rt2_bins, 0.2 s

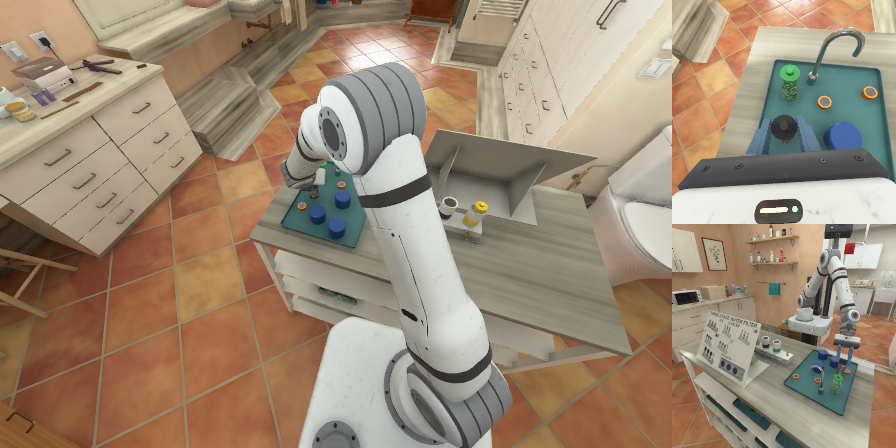R 569 408 954, 66 10 -74, 16 -99 1, 35. Camera -6 170 1551, 56 15 -81, 26 -96 0

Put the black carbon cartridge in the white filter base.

0 127 109 153 127 130 119 185
